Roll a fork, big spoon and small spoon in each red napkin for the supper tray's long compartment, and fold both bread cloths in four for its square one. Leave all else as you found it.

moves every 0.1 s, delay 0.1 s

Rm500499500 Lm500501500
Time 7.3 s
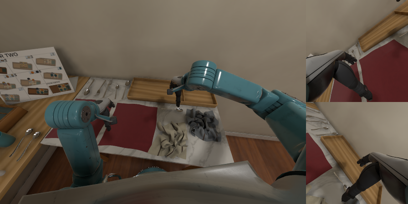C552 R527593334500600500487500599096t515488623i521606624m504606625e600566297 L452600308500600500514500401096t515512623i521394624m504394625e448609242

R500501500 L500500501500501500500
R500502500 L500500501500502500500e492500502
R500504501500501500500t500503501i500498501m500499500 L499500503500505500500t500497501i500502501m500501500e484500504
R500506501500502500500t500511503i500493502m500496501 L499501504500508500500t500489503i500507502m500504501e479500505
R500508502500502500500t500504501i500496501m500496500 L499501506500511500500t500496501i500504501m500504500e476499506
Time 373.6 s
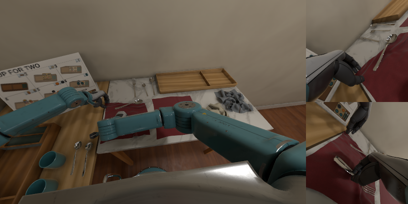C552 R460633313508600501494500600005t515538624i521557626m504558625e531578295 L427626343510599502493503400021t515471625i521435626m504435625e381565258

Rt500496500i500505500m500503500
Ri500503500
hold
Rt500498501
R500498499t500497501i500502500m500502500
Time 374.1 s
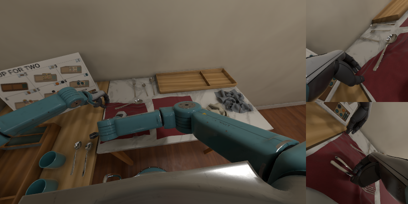C552 R460633313508600501494500600012t515534624i521561626m504561625e531578295 L427626343510599502493503400021t515471625i521435626m504435625e381565258

R500495499
R500492500t500497500i500503500m500503500
R501490501
R502489506500499500500t500498500i500502500m500502500
R503491514500497501500
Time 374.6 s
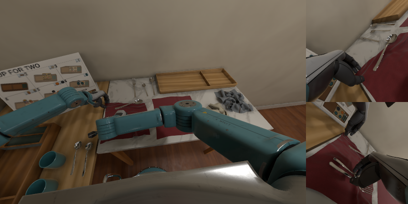C552 R461629313508600501494500600019t515530625i521564626m504564625e531577296 L427626343510599502493503400021t515471625i521435626m504435625e381565258

R505494524500496502500t500498500i500501500m500502500e513491513
R507496533499495503500
R508497537499494504500i500501500
R509497539499494504500
R509498538500494503500t500499500i500501500m500501500
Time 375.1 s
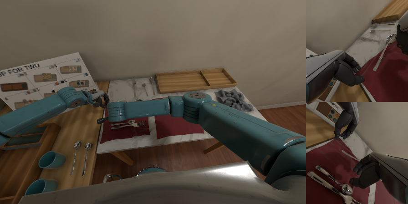C552 R464626328504600500485500599022t515528625i521565626m504566625e538573302 L427625343510599502493503400021t515471625i521435626m504435625e381565258

R509499536500494503500i500501500
R509502534500494502500i500501500e513492507
R509503533500494501500
R509503532500494501500t501499500i500501500m500501500
R509504531500494501500
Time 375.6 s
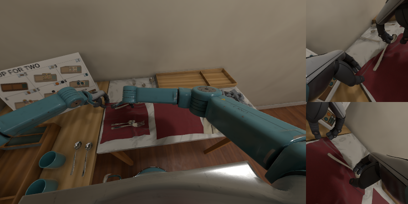C552 R468627346501600500474500597024t515528625i521566626m504567625e545569306 L427625343510599502493503400021t515471625i521435626m504435625e381565258

R508503527500495500500
R506502521500496500500
R504502513
R502501506
hold
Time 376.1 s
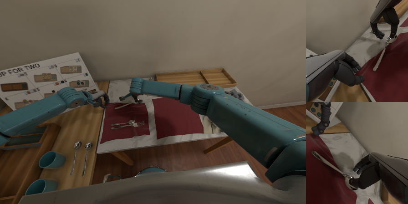C552 R471628358500600499468501595026t515527625i521567626m504567625e546567307 L427626343510599502493503400021t515471625i521435626m504435625e381565258

hold
R501502500
R502505500
R503507500500501500500
R503508500
R502507500500501500500
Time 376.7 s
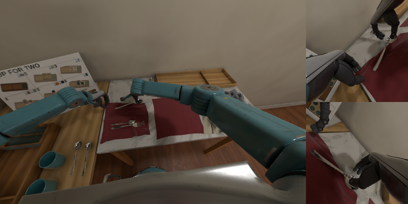C552 R472630358500600500468500595026t515527625i521567626m504567625e547568307 L427625343510599502493503400021t515471625i521435626m504435625e381565258

R501506500
R500506500
R500506500
R500505500
R500503500
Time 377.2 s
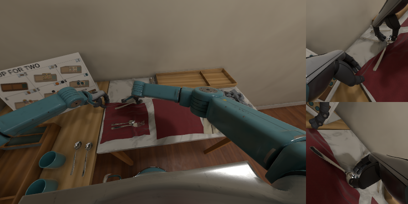C552 R472633358500600500469500595026t515527625i521567626m504567625e546570306 L427625343510599502493503400021t515471625i521435626m504435625e381565258

hold
R500501500
Rt500499500
hold
hold
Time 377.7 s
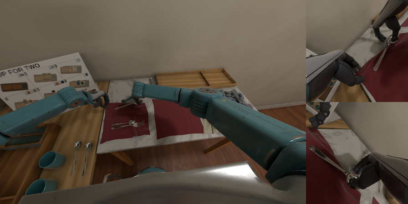C552 R472634358500600500469500595025t515527624i521567626m504567625e546570306 L427625343510599502493503400021t515471625i521435626m504435625e381565258

Rt500501500i500498500
Rt500506499i500495499m501498500
Rt501511497i500492498m501496499
Rt501515496i500490497m500494498
Rt501512496
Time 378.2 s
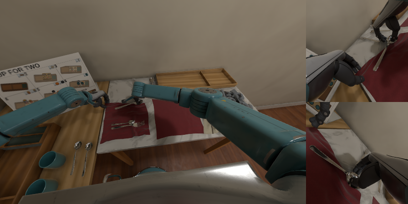C552 R472634358500600500469500595017t516532623i521562625m504566625e546570306 L427625343510599502493503400021t515471625i521435626m504435625e381565258

Ri500495499m500497499
Rt500504499i499496499m500498500
hold
Rt500503500i500496499m500498500
Rt500504500m500498500
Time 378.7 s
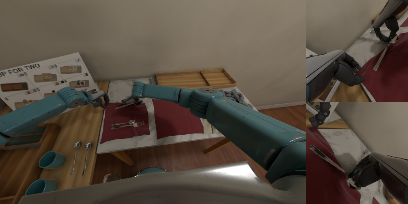C552 R472634358500600500469500595001t516542620i521556623m504560624e546570306 L427625343510599502493503400021t515471625i521435626m504435625e381565258

Rt500504499i500495499m500498500
Rt500505499i499494498m500497500
Ri499493498
Rt501506498
Ri500493498m500497499
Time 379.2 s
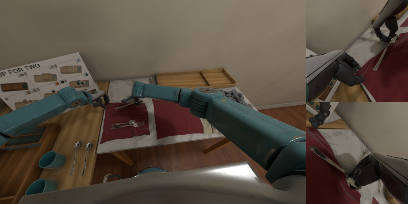C552 R472634358500600500469500595000t516543621i521556624m504558624e546570306 L427625343510599502493503400021t515471625i521435626m504435625e381565258

hold
Rt501507497i500492497
R500500500
hold
R500499501499500500500t501505499i499494498m500498500
R499497502t501504499i499495498m500499500
R499496503499500499500t500502499i500497499
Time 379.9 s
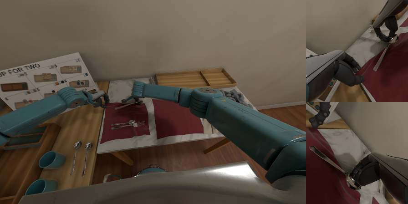C552 R472634358500600499469501595000t516543621i521555624m504557624e546570306 L427625343510599502493503400021t515471625i521435626m504435625e381565258

R499497503498500499500t500501499i501500500m500500499
R499498502497500499500t500501499
R499499502496500499500t500500499i500501500m500502500
R499500501495500499500m500501500
R500501502495500498500t500499500i500501500m500502500
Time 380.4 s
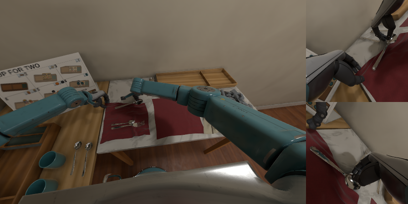C552 R472633359502600494469506595000t516542621i522556624m504558624e543568306 L427625343510599502493503400021t515471625i521435626m504435625e381565258

R500501502496500498500t500494501i500506500m500505500
R499501501496500499500t500489502i500509500m500507501
Rt500488502i500509500m500507501
Rt499490502i500506501
hold
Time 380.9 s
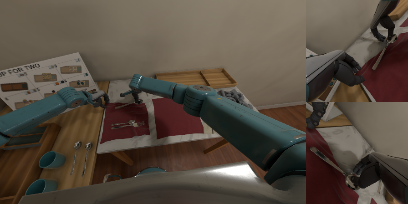C552 R472633359504599487469514594019t516531623i521565624m504566625e539567305 L427625343510599502493503400021t515471625i521435626m504435625e381565258

hold
R500501501
R500502501t500499500
R500502501
R501502502
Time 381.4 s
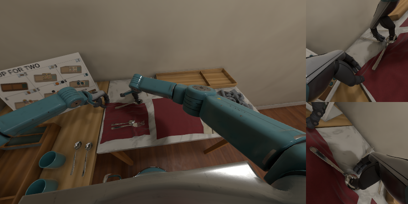C552 R472633360504599487469514594025t515527624i522567625m504567625e539567305 L427625343510599502493503400021t515471625i521435626m504435625e381565258

R501502502
R500502501
hold
hold
hold
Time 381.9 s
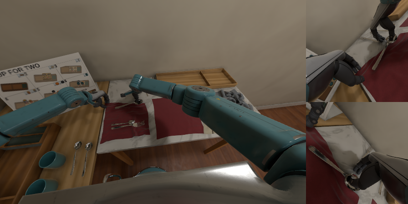C552 R472634360504599487469514594025t515527624i522567625m504567625e538567305 L427625343510599502493503400021t515471625i521435626m504435625e381565258

Ri500499500
R501501499t501504499i499496499m500499500
R501501498t500503500i500497500m500497500
R501500498i500498500m500499500
R501500498t500498501m500499500
R501500498t500502500i500496500m500496500
R500501498t500503500
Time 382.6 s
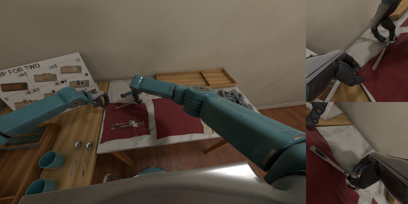C552 R472634360504599487469513594020t515529624i521564625m504565625e539568305 L427625343510599502493503400021t515471625i521435626m504435625e381565258

R500501498t500504500m500496500
Rt500499500i500499500m500501500
Rt500503499i500497499m500499500e500496502
Rt500501500i500499500
Rt500502500i500499500m500499500
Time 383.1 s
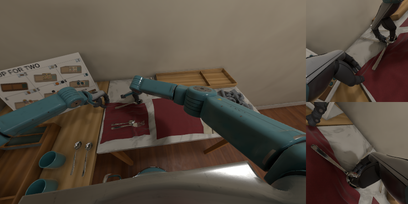C552 R472635359504599487469513594015t515532624i521560625m504562625e540567306 L427625343510599502493503400021t515471625i521435626m504435625e381565258

Rt501506499i500496499m500498499
R500499499t500502500i500497500m500496500
Rt500502501i500497501
Rt499501501i500498501m500496501
Rt499503500i500495500m500496500
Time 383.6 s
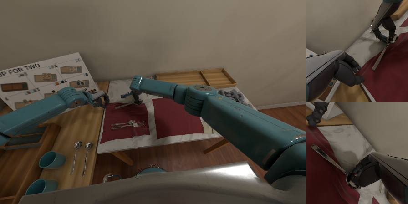C552 R473635359504599487469514594007t516536624i521557625m504558625e540567306 L427626343510599502493503400021t515471625i521435626m504435625e381565258

Rt500505500i500494500m500495500
Rt500505500i500499500m501500500
Rt500505500i500500499m500501500
Rt500503499i499495498m500498499
Rt501509497i499491497m500495499
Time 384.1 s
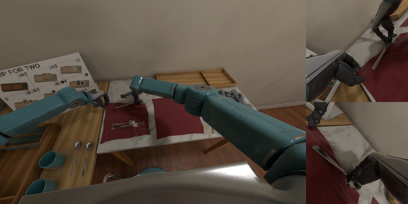C552 R472634359504599487469514594003t515537625i521553626m504556626e540567306 L427626343510599502493503400021t515471625i521435626m504435625e381565258

Rt502515495i499488496m500494498
R501501499t502518494i499489496m500495498
R501500499t502516494i499491496
R501498500i499490496
R501496500t502515494i499489495
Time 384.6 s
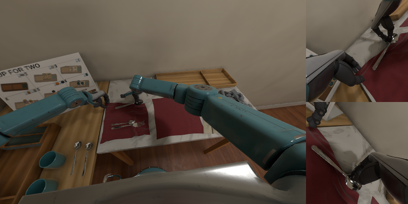C552 R472634358504599487469514594000t514539625i521550625m504552625e540567306 L427626343510599502493503400021t515471625i521435626m504435625e381565258

R500495500t503517494m501496498
R500494500
R499494500i498494497
R500494500
R500495500i498491496
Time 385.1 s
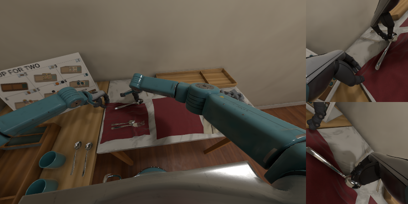C552 R473631358504599487469513594000t514539624i522548625m504552625e542566307 L427626343510599502493503400021t515471625i521435626m504435625e381565258

R500496501
hold
hold
hold
R500499497
R500499495500501500500
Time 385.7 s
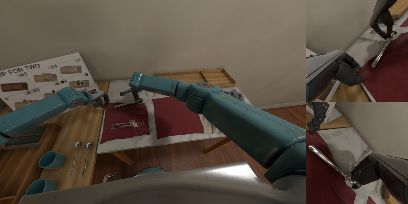C552 R473630359504599487469514594000t514539624i523549625m504552625e542565307 L427626343510599502493503400021t515471625i521435626m504435625e381565258

R501500491500502500500
R502500487500502499500
R502499484499502500500t504515494i497489495m500495497
R501499482499503500500
R502500481500504500500
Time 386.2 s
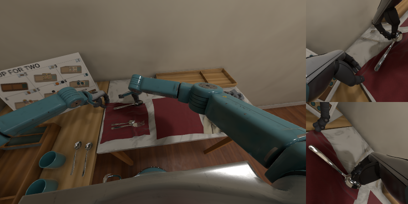C552 R473629353504599487472514595000t515539624i522549625m504552625e545566307 L427626343510599502493503400021t515471625i521435626m504435625e381565258

R502500480500503500500
R501499481500503500500
R501499481500503500500
R501500481499503500500e504501500
R502500482499503500500
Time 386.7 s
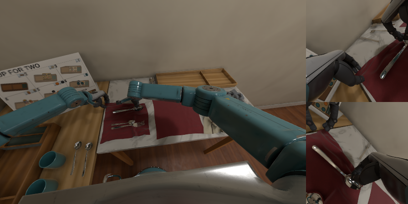C552 R474629343503599487478513597000t514539624i520549625m504552624e549569307 L427626343510599502493503400021t515471625i521435626m504435625e381565258

R502499483500503499500
R502501483500503499500
R501501484
R501501485499502500500
R501501486500502500500m500497499
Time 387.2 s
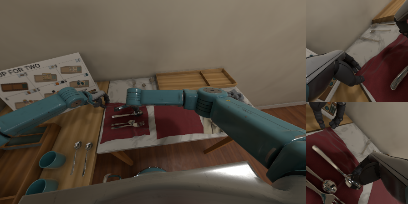C552 R475629334503599487483514598000t514539624i520549625m504552624e551571306 L427626343510599502493503400021t515471625i521435626m504435625e381565258

R501501488500502500500
R501502490
R501503493499501500500
R501504496
R500504498
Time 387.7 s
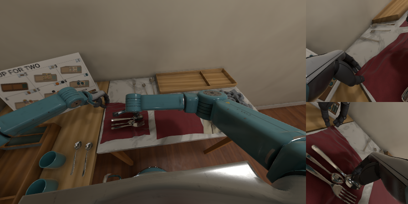C552 R476630328502599486486514598000t514539624i520550625m504552624e552573305 L427626343510599502493503400021t515471625i521435626m504435625e381565258

R500504499
R500503499
hold
R500501500
R500501500
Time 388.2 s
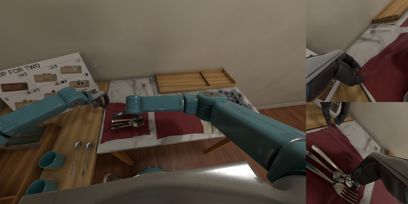C552 R476632327502599486486514598000t514539624i520550625m504552624e552574305 L427626343510599502493503400021t515471625i521435626m504435625e381565258

hold
hold
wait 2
Rt502510497i500493497m500498499
R500500501t500502500i500498500m500499500
R500500502t500499500i500501500m500501500
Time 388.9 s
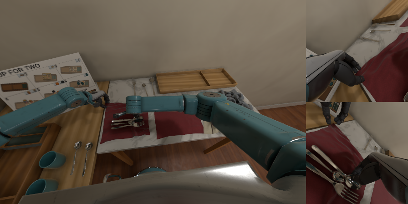C552 R476632327502599486486514598000t514539624i520550625m504552624e552574305 L427626343510599502493503400021t515471625i521435626m504435625e381565258

R499500502i499500500
R499500502i500501500m500501500
R500500503i500499500
R500500503t501497500i500504500m500504500
R500500502t501498500i500505499m500503500
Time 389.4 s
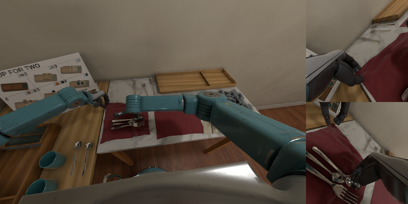C552 R475632328502599486486515598001t514537624i521552626m504553625e551574305 L427626343510599502493503400021t515471625i521435626m504435625e381565258

R500500502t501492499i500513499m500508500
R500499502t500498500i500505500m500502501
R500495502t500494500i500507500m500507500
R501491501t500497500
R502489500t500495500i501506500m500507500
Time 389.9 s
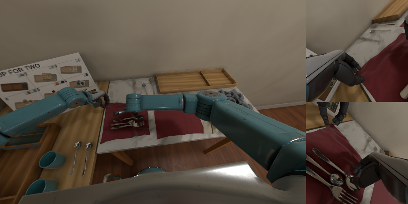C552 R475631329502599486486515598014t515531624i520561625m504560625e551573305 L427626343510599502493503400021t515471625i521435626m504435625e381565258

R501489500t500499500i501503500m500503500e502493505
R501491500t500498500i500504500m500503500
R501494500 L500500500
R500496500
hold
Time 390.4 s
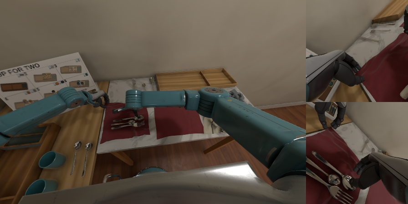C552 R476626329502599486486514598025t515527624i521567625m504567625e552571306 L427625343510599502493503400021t515471625i521435626m504435625e381565258

hold
hold
R502500498501500500500 L501500496500499500500t500501500i500499500m500499500
R505500496502500500500t501499500m500501500 L502500490t500502500i500498500m500498500
R510500492503500500500 L503500481500498501500
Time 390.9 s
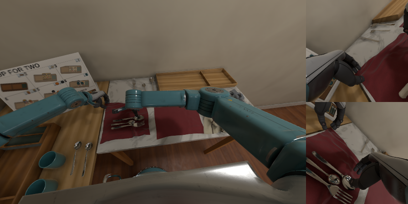C552 R476626329502599487486514598026t515527624i521568625m504567625e552571307 L428625342510599502493503400022t515471625i521435626m504435625e381565257

R513500488503500501500t500498500i500501500m500502500 L505500472499496502500t500502500i500498500
R516500484504500501500 L507500465499495502500t500502500i500498500m500498500
R518500482504500500500i500502500 L507500461499495502500
R517500481504500500500 L507501460500495502500t501503500i500498500m500497500e492497482
R515501482505500500500t500498500m500501500 L507502461500495503500t501502500m500499500
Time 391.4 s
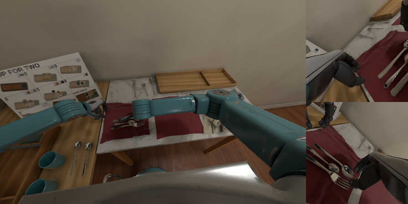C552 R484626322501600494486506599029t515525624i521569625m504569625e560573306 L431625325507600502501502400027t515474625i521432626m504432625e377565249

R513503482504500500500 L507503463500495503500t500503500i500497500m500498500
R511504482504501501500i500501500m500502500e508505497 L506505464500495503500i500498500
R509505483504500501500 L506505465501495502500t500503500i500497500m500497500
R508506484503500500500t500499500i500501500 L506506467501496502500t500502500i500499500m500498500
R506507486502500500500 L505507473501497502500t500502500i500498500m500498500
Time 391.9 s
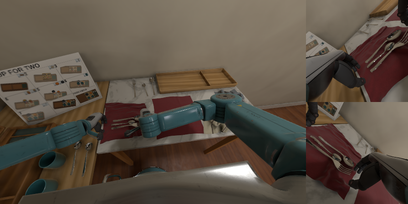C552 R491627313499600502486498599033t515523624i521570625m504571625e566576304 L434627306502600504510504401034t515478625i521429626m504429626e374566241

R504508490502500500500 L504508480500497502500
R503508494 L502508487m500499500
R502508497 L501508494500499501500
R500506499 L501507498
R500504500
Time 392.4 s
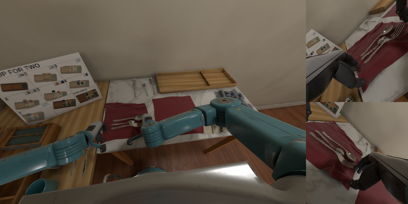C552 R492631309499600504486496599033t515523624i521571625m504571625e567579302 L435631298499600505514505401037t515479625i521427626m504427626e375569237

L500502500
hold
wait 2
R499501500i500501500 L500501500
R499502499t500499500m500501500 L499502500
R498504498 L499503499
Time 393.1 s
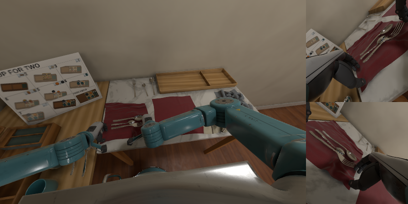C552 R492632309499600504486496599034t515523624i521571625m504571625e567580301 L435633298499600505514505401037t515479625i521427626m504427626e375570237

R498504498 L499504499
R498504498 L500504499
R499504498 L500504499
R499503499 L500503500
R500502500 L500502500
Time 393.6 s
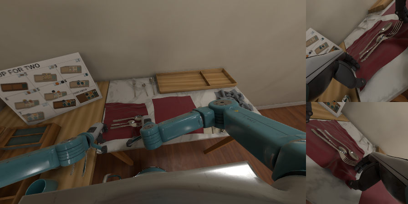C552 R492634308499600504486496599035t515522624i521572625m504572625e566581301 L435634298499600505514505401037t515479625i521427626m504427626e376571236

L500502500
R500501500
R500501500
Lt501501500
hold
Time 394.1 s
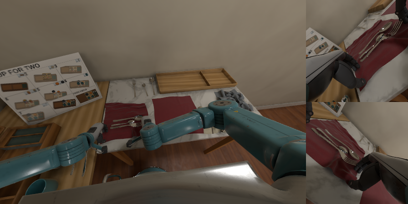C552 R491635308499600504486496599035t515522624i521572625m504572625e566581300 L435635298499600505514505401037t515479624i521427626m504427626e376571236

hold
R500501501501500500500t501501500 L500502501t501499500i500501500m500501500
R500501502t501508499i500496500m501498500 Lt501497499i500503499m500502499
Rt501502500i501500500m501500500 L500502501t501492499i500506499m500503499
Rt501508498i500495499m500497499 Lt501487497i500509498m500504498
R499500502t500499501i500499500m500498500 L499501502t502479495i500513497m500507498
